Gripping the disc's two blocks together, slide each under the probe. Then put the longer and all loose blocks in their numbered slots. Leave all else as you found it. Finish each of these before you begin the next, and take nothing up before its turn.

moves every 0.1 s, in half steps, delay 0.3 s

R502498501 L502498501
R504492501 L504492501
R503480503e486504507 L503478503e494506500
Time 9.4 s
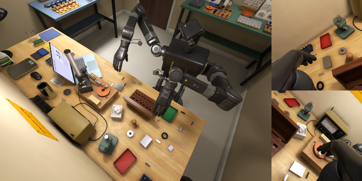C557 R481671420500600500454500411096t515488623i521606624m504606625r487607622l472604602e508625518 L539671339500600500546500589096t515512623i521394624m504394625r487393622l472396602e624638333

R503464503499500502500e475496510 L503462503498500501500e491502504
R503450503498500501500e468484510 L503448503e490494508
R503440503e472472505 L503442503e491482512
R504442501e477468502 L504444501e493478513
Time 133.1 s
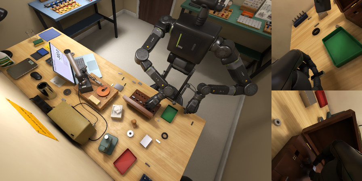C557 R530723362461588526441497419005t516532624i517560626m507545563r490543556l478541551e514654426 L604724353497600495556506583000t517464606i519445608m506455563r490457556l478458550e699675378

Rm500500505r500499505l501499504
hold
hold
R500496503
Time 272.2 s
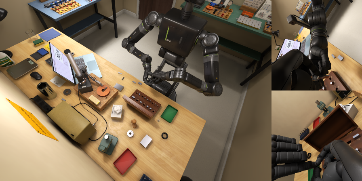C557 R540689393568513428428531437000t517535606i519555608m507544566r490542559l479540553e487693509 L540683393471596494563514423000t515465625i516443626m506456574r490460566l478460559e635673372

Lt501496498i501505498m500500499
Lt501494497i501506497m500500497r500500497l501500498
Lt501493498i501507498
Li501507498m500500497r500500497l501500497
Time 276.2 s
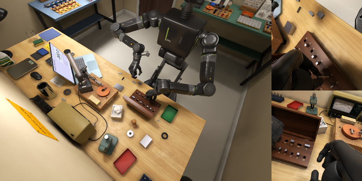C557 R509699416533592478435505424010t518529607i517565608m507543574r490541566l479540559e463659509 L538718372511594466575470441000t515462625i516447626m507456566r490459559l479459554e625675373

R473514517494458509500e495466541
R473514517496458511500
R475514516496458511500
R475516516494460509500
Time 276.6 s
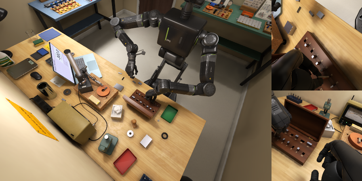C557 R504703420533593484459499409010t518529607i517565608m507543574r490541566l479540559e462653520 L538718372511594466575470441000t515462625i516447626m507456566r490459559l479459554e625675373

R473516517493460510500
R473516517494458512500
R473516517494458512500
R475516516496458511500
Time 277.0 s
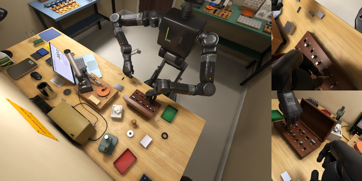C557 R499706423530595490483495402010t518529607i517565608m507543574r490541566l479540559e462648525 L538718372511594466575470441000t515462625i516447626m507456566r490459559l479459554e625675373

R475516516494458509500 L502498499
R475518516496456511500
R476518518494456512500
R478518517494456512500
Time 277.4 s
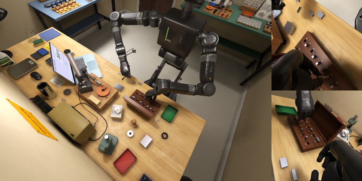C557 R493709426526596493511490401010t518529607i517565608m507543574r490541566l479540559e462646527 L538718372511594466575470441000t515462625i516447626m507456566r490459559l479459554e625675373

R478518517496458511500
R476518515496458511500
R478520517496458511500
R478520517493458510500
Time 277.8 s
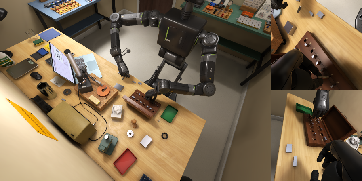C557 R487714430519598497543489410010t518529607i517565608m507543574r490541566l479540559e462647526 L538718372511594466575470441000t515462625i516447626m507456566r490459559l479459554e625675373

R479522515496458511500
R479524515496458511500e498508477
R482524513496458511500e498506474
R484522512494462509500
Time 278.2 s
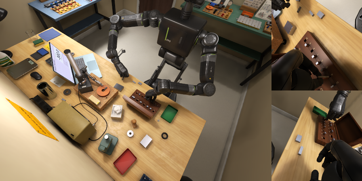C557 R482718433513599498567489426010t518529607i517565608m507543574r490541566l479540559e462650524 L538718372511594466575470441000t515462625i516447626m507456566r490459559l479459554e625675373

R489518508496470508500
R493512508498480507500
hold
hold
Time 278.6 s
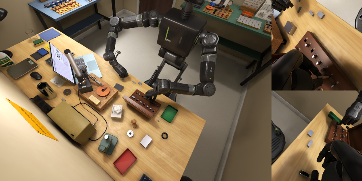C557 R478722435508600498583492444010t518529607i517565608m507543574r490541566l479540559e462652519 L538718372511594466575470441000t515462625i516447626m507456566r490459559l479459554e625675373

R500498500
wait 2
R503504500 L503500500
R503516500500498500500 L500502500499500498500
R502530499 L500504500496502495500
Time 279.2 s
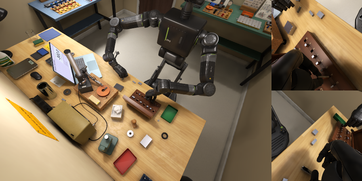C557 R477724436505600497588494452010t518529607i517565608m507543574r490541566l479540559e462653518 L538718372511594466575470441000t515462625i516447626m507456566r490459559l479459554e625675373

R500542497 L500504500498502494500
R499544498 L503504500498502494500
R501536502 L503502500
R501524502 L501500502
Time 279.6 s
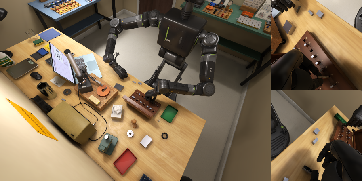C557 R477727436506600497588494453010t518529607i517565608m507543574r490541566l479540559e462654517 L538718371512593466575469441000t515462625i516447626m507456566r490459559l479459554e624675374

R503516500 L500500500
L498502501
R503504500i500499500 L497502500
Rt500505500i501495500 L497502500
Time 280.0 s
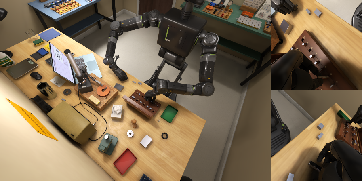C557 R477735436506600497588494453010t518529607i517565608m507543574r490541566l479540559e463658515 L538719371515592465573466441000t515462625i516447626m507456566r490459559l479459554e623675374

L499502498
Ri501495500 L503500500500498507500
Ri501495500 L506498501501496514500
Ri500495500 L510496500501496524500
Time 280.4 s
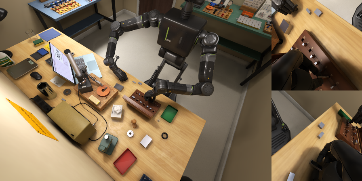C557 R476736436505600497588494453008t518530606i518564608m507543574r490541566l479540559e464659514 L537720371514592465573466441000t515462625i516447626m507456566r490459559l479459554e622675374

Rt500502501i500495500 L514498499498496531500
Rt500503501i500498500 L517498500499496536500
Rt500500499i500499499 L518500501500496537500
Rt500502498i501497498m500500498r500500498l500500498 L518502501500496537500
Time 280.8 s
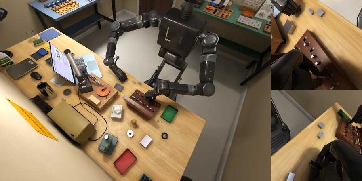C557 R477736436505600497588494453001t518534606i519558608m507543574r490541566l479540559e464659514 L537720371509593465576471442000t515462625i516447626m507456566r490459559l479459554e627677374

Rt500504498i501495497m500500497r500500497 L517502500499498533500
R501496502m500500497l500500497 L513502500498498524500
R501492502t501505498i501494497m500500497r500500497 L507500500500500513500
R501486502m500500497r500500497l501500498
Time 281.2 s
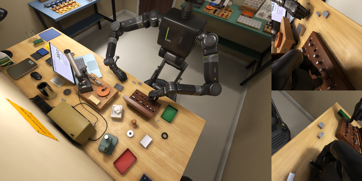C557 R477736436505600497588494453000t518535605i519556607m507543573r490541566l479540559e464659514 L540720371485593465583492444000t515462625i516447626m507456566r490459559l479459554e641680378

R501480502t501506498m500500497l501501498
R501468502m500500497r500500497l500501498 L500498500
R503452500e492474509
R502446499i501494497m500500497r499500497l500500498
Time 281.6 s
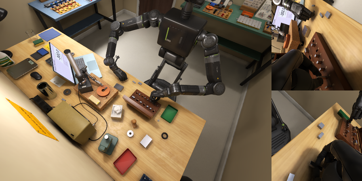C557 R477735436505600497588494453000t518535606i519555607m507544569r491540562l479540556e464658515 L541721371476590465583501445000t515462625i516447626m507456566r490459559l479459554e648681380

R500452500
R501470502m500501497r500501498l500501498
R501484502
Lt501492497i501506498r499499499
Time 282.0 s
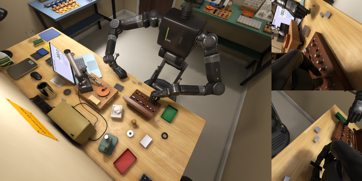C557 R477728436505600497588494453000t518535606i519555608m507544566r490540559l479541553e462654516 L541721371476590465583501445000t515462625i516447626m507456566r490459559l479459554e647681380

Rr499501499
hold
Lt501491497i501509497
R503494498502506499500 L504500502498500504500t502488496i502512496m500499499r500499499l500500499
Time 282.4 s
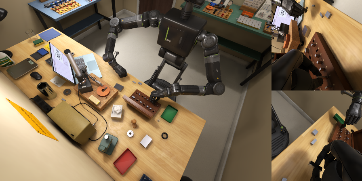C557 R477724436505600497588494453000t518535606i519555608m507545563r490541557l478542551e462653517 L540721371476590465583501445000t515461625i516447626m507456566r490459559l479459554e647681380

R508490497502514496500 L506502501498500507500m500499498r500499498l500499498
R512480493502524493500 L508506501499498508500m500499498
R517476492504532492500 L507510500499500506500m500500498r500499498
R517472490504538489500 L504512502
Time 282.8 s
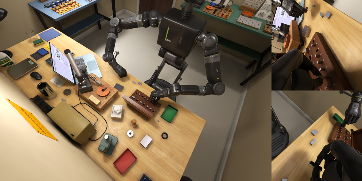C557 R477724436506600498587494452000t518535606i519555608m507545563r490542556l478542551e462653517 L540721371475590464583501445000t515461624i516447626m507456566r490459558l478459553e648681380

R519474488504540489500 L503510500498500501500t501491497i501509497
R520476487504542489500 L501506502t500497499i500503499m500500501r500500501
R525476487504542489500 Lt500501500i500499500
R525478487504540489500e499482518 L501500502t500501500i500499500
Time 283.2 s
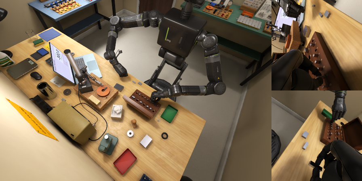C557 R480719434512599498573490433000t518535606i519555608m507545563r490542556l478542551e462651521 L541723371472589464583504445000t515461624i517447626m507455563r490457556l478458552e650682381

R526480485504540489500 Lt500502500i500498500
R526480485506540488500 Lt500502500i500498500
R528480487505542486500 L502498499t500505500i499494500m500500502r500501501l500501501
R526480485503542488500 L502496499t500503500i499495500m500502504r500501502l501502503
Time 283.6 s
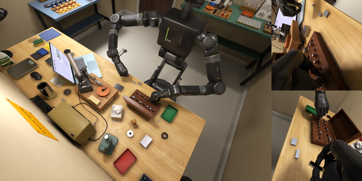C557 R484715431518598498552488415000t518535606i519555608m507545563r490542556l478542551e462649525 L541724371472589463583504445000t514463624i516445626m507455564r490457557l478458552e650682382

R526482485504542489500 Lt501501500m500501503r500503504l500501502
R528482484504540489500 Li500498500m500502504r500501506l501501505
R528482484504540489500 L500494500m500502504
R529482486506540488500 L500484500m500501504r500499503l501501504
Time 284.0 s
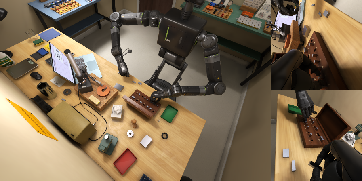C557 R490712428525597494525488404000t518535606i519555608m507545563r490542556l478542551e462646527 L541723371472589463583504445003t514466624i516441626m507456567r490459559l478460554e650682382

R529484486506542488500 L501472502t500503500i499497500r500500502l500500502
R528484487506542488500 L501458504502502499500t500505500i499496500
R529484486506542488500 L500446510505504496500t500504500m500499501r500500501l500500501
R528484484506542488500 L498426521508506491500m500499501r500500501
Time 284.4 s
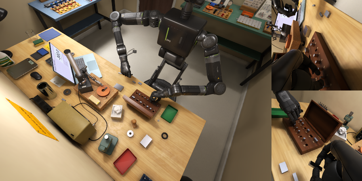C557 R495709425530595491498491400000t518535606i519555608m507545563r490542556l478542551e462645527 L541722371472589463583504445002t515466624i516440626m507458572r490459564l479461558e650682381

R527486483504542489500 L495410534510508487500m500499501
R525484484504542489500 L492400543510510487500
R528484484504542489500e501522467 L493402548512510486500
R529484486504542489500 L495404551512510486500
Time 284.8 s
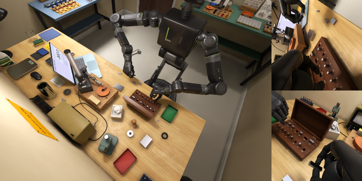C557 R500706422534593486474495404000t518535606i519555608m507545563r490542556l478542551e462649525 L541713373473590466582503443009t515470624i515436626m507457573r490460566l479461559e649678378

R531486485504542489500 L494402552511510484500
R529486486505540486500 L494408552512508486500
R531486485505540486500 L494416549510508487500
R531486485504540485500 L496436538510506490500
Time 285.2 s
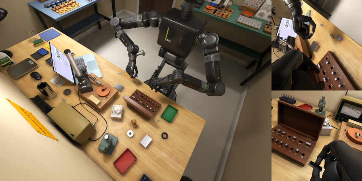C557 R506703419536591478444502417000t518535606i519555608m507545563r490542556l478542551e462653519 L540692384481595476578500437009t515470624i515436626m507457574r490460566l479461560e640672372

R532484483501538484500 L498458524505504494500
R534484482498536481500 L501480512502502496500
R537484483493532478500
R535486484485524474500e514526485 L501498502
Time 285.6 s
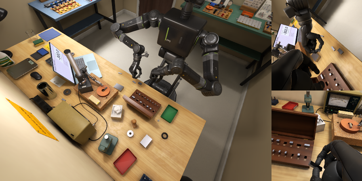C557 R511701415537588471427509432000t518535606i519555608m507545563r490542556l478542551e464660510 L539678392487597482575498434009t515470624i515436626m507457574r490460566l479461560e628665368

R531488485479514471500e510522510
R529490486473506470500e509522528
R528490487470502470500
R525490487469500471500
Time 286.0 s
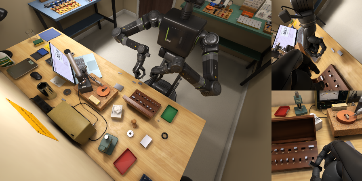C557 R518698411544579457416519450000t518535606i519555608m507545563r490542556l478542551e467666503 L539676393488598483574497433009t515470624i515436626m507457574r490460566l479461560e626664367

R525492487469500471500
R526494485469502471500
R526494485470502470500
R528494484470500470500
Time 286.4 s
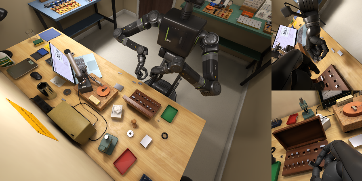C557 R524695407557559442419525446000t518535606i519555608m507545563r490542556l478542551e469670509 L539676393488598483574497433009t515470624i515436626m507457574r490460566l479461560e626664367

R528494484469500471500e533544525
R527494483469502471500
R529494479470502470500
R537492470473500473500
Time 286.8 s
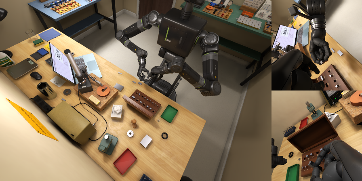C557 R529693403566533432425529441000t518535606i519555608m507545563r490542556l478542551e474678515 L539676393488598483574497433009t515470624i515436626m507457574r490460566l479461560e626664367

R544488462477500479500e575572484
R543486461486500488500
R533490468
R518492481499502498500
